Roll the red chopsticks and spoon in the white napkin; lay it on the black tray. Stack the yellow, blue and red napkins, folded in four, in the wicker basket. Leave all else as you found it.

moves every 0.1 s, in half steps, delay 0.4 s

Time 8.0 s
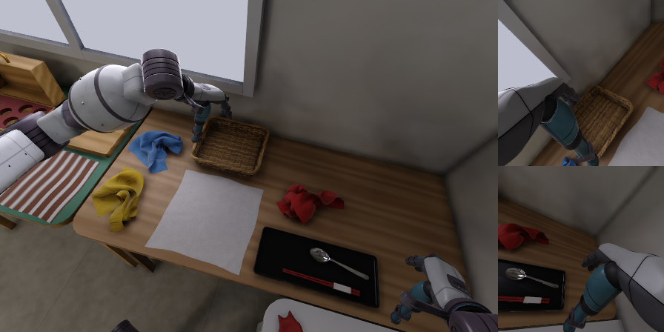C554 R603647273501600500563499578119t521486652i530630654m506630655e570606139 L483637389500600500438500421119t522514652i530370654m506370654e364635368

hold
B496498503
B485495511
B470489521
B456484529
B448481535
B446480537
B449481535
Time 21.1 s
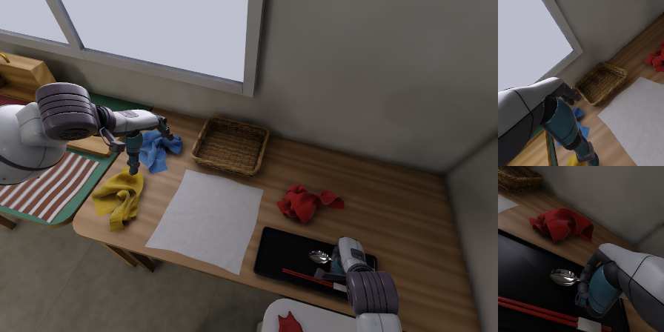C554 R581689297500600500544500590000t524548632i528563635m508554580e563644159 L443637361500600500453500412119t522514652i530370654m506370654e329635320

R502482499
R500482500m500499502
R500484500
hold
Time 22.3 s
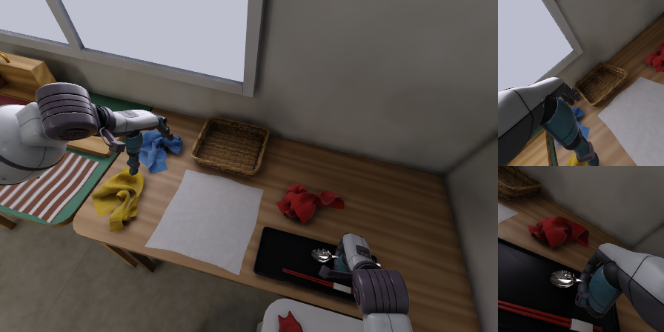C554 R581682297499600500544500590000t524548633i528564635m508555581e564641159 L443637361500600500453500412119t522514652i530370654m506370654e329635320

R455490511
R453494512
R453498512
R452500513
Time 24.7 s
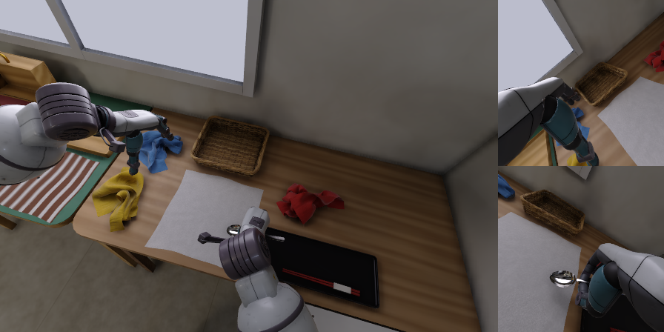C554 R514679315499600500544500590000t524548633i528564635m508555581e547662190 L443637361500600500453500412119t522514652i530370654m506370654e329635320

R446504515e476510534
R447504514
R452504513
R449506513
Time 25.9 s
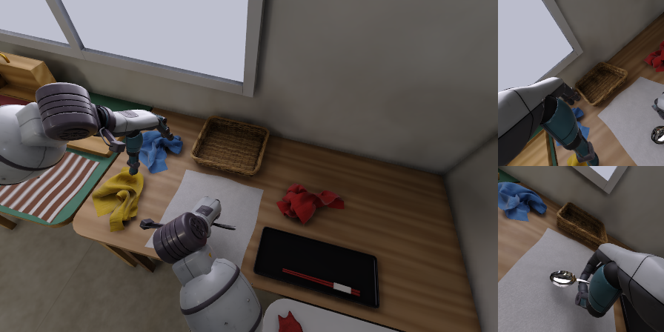C554 R481682324499600500544500590000t524548633i528564635m508555581e529671210 L443637361500600500453500412119t522514652i530370654m506370654e329635320

hold
hold
hold
hold
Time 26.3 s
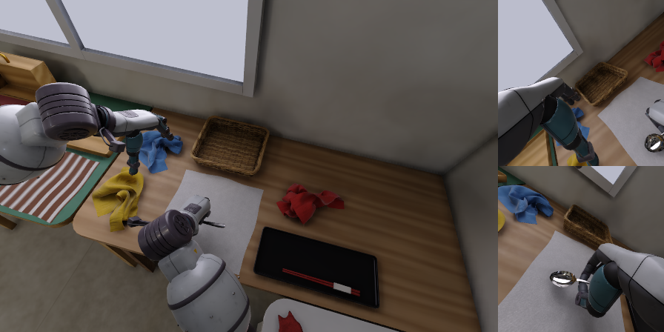C554 R475683325500600500544500590000t524548633i528564635m508555581e525672215 L443637361500600500453500412119t522514652i530370654m506370654e329635320

R501504502
R501510502
R500512500
R500512500
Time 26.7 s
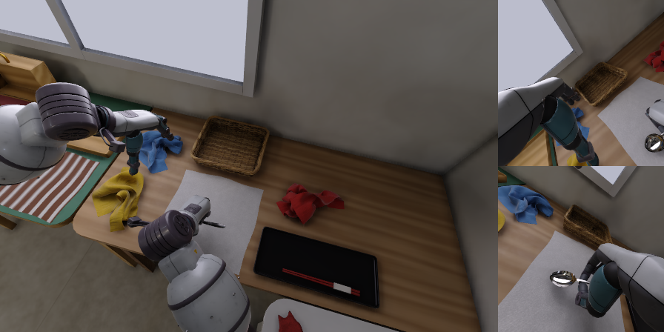C554 R475683325500600500544499590000t524548633i528564635m508555581e525672215 L443637361500600500453500412119t522514652i530370654m506370654e329635320

R500512500
R500512500
R500512500
R500512500
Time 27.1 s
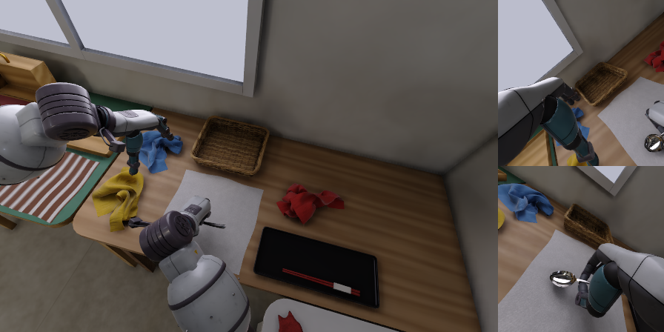C554 R475685326500600500544499590000t524548633i528564635m508555581e525672214 L443637361500600500453500412119t522514652i530370654m506370654e329635320

R500512500
R500512500
R500512500
R500512500
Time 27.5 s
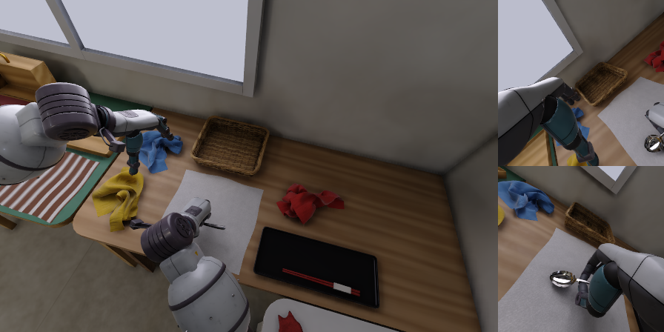C554 R475687326500600500544500590000t524548633i528564635m508555581e525673213 L443637361500600500453500412119t522514652i530370654m506370654e329635320

R500510500
R500508500
hold
hold
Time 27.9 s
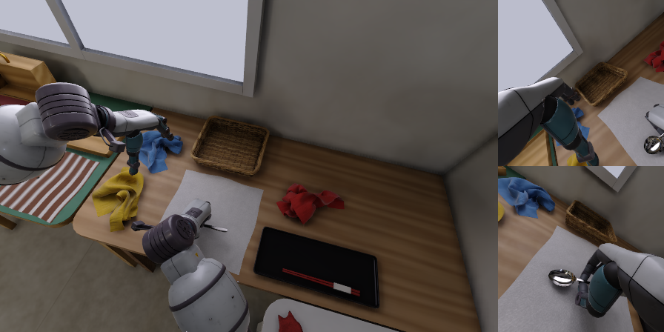C554 R475690326500600500544500590000t524548633i528564635m508555581e524674212 L443637361500600500453500412119t522514652i530370654m506370654e329635320

hold
Rt500502499i500499499m500500501
Rt500496500i499505500m500500503
Rt500489501i498514500m500500506
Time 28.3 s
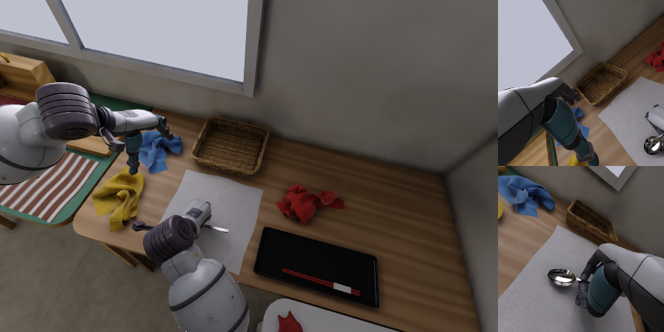C554 R475691326500600501544499590000t524548633i528564635m508555581e524674211 L442637361500600500453500412119t522514652i530370654m506370654e329635320

Rt500486501i498517500m500497507
Rm500497506
Rt500495500m500500506
Rm500502504
hold
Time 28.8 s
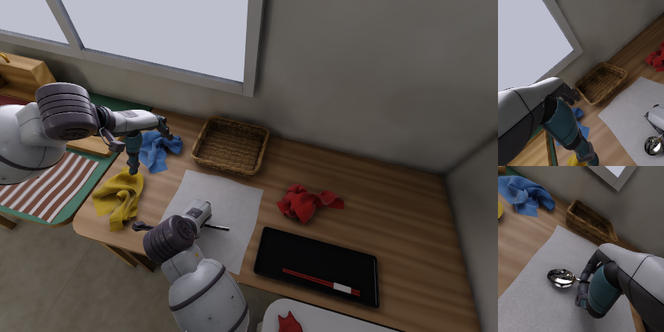C554 R475691326500600501544499590000t524545633i527569635m508555584e524674211 L442637361500600500453500412119t522514652i530370654m506370654e329635320

hold
hold
hold
hold
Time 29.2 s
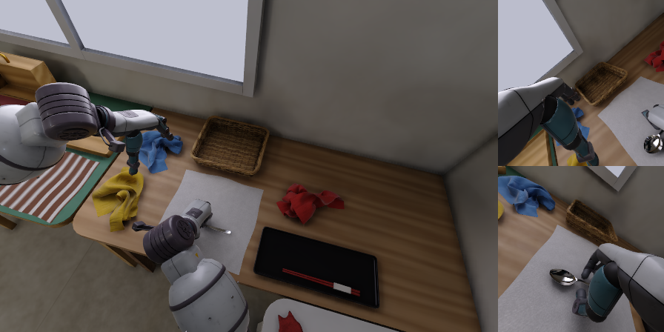C554 R475691326500600501544499590013t524535634i526582635m508553592e524674211 L442637361500600500453500412119t522514652i530370654m506370654e329635320

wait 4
R501470497
R501438497e508482525
R506430499e515476528
R511450495498498501500
R530464484498496501500
R555470471498496501500
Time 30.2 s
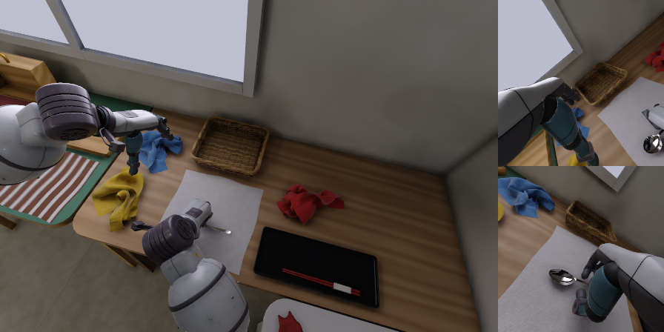C554 R475687325500600501544499590013t524534634i526582635m508554593e524674212 L443637361500600500453500412119t522514652i530370654m506370654e329636320

R581478460
R596484453498496501500e564476428
R599490451e567472419
R597494455500496500500e562470417
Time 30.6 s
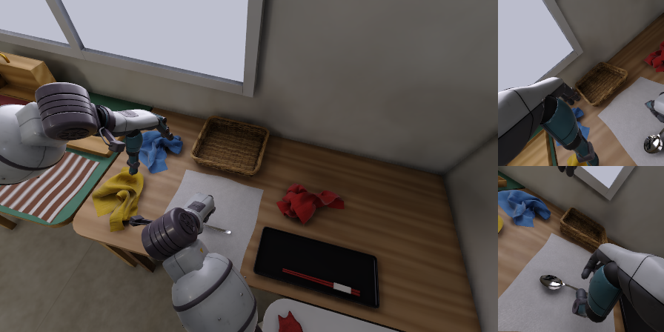C554 R479676323500600500543500590013t524534634i526582635m508554593e528670215 L442637361500600500453500412119t522514652i530370654m506370654e329635320

R596500457500494500500e555472417
R597502459e552468416
R599502458498496501500
R600504460500494500500
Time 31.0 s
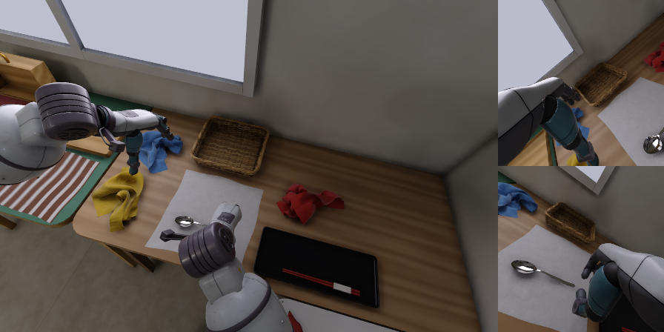C554 R499673314499600500540500591013t524534634i526582635m508554593e541665201 L443637361501600500453500412119t522514652i530370654m506370654e329635320

R600504460500494500500
R598504461500496500500
R596504462500496500500
R593506464501494502500
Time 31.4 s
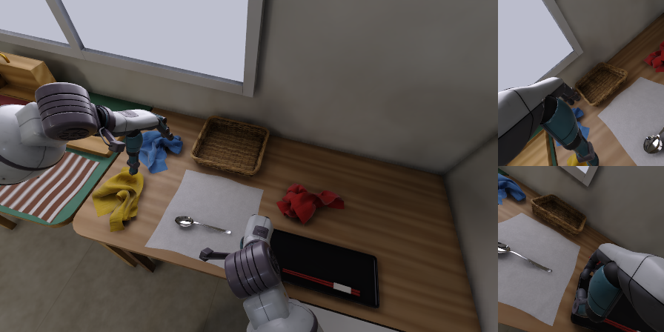C554 R519673305499600500537501593013t524534634i526582635m508554593e552658183 L443637361501600500453500412119t522514652i530370654m506370654e329635320

R590504466e527450437
R583504468500496500500
R579504468500496500500
R573508469500496500500
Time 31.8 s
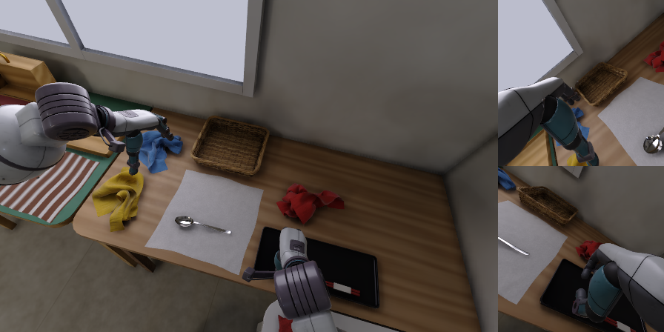C554 R540674297500600500533500594013t524534634i526582635m508554593e559650166 L443637361501600500453500412119t522514652i530370654m506370654e329636320

R568514473
R564524475
R561536477
R555538478
